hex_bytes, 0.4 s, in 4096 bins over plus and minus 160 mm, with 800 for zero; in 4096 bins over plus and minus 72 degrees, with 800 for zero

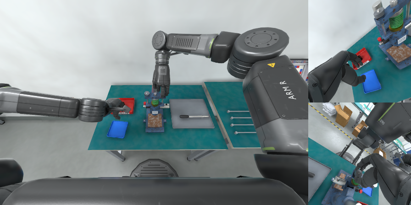R 50 383 360, 1 100 0, -3 0 -100, 18, tips 14 28 124, 25 59 125, 5 63 125, -10 43 56, -22 42 51. L -184 473 289, 0 100 0, 0 0 -100, 32, tips 15 -23 124, 24 -70 125, 7 -70 125, -10 -40 66, -21 -39 59. Base. Head 0 52. Camera 1444, 0 79 61, 100 0 0

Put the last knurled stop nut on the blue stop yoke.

8157FE8047F97F7DB2F838008008007F87F07FE8008008008008008008008008007FF8057FE800800800AA7800800800800800800800800800800800800800800800800800800800800
